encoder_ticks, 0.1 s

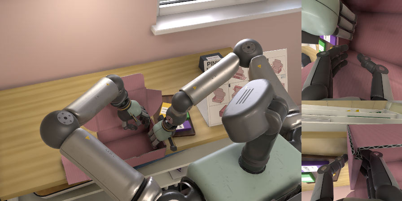R joints 116 11 -117 116 -59 -8 104, 505 -1 891, 36 9 -93, 1 100 10, 5, tips 0 -17 144, 23 8 145, 0 6 146, -23 5 146. L joints 118 33 -117 100 -48 29 72, 557 56 972, 0 -44 -90, 7 90 -43, 22, tips 0 23 144, 23 -17 147, 0 -17 146, -23 -17 146. Torso joints 659. Base. Camera -246 496 1920, 64 -39 -67, -49 -87 3
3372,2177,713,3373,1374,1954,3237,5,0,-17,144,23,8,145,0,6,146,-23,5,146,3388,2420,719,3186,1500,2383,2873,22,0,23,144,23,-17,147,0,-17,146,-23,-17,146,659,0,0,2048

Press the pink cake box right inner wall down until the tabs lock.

3371,2177,712,3373,1375,1951,3237,0,0,-11,142,23,6,145,0,2,144,-23,-1,144,3376,2394,719,3183,1518,2366,2894,14,0,16,142,23,-13,145,0,-13,145,-23,-13,145,660,0,0,2048
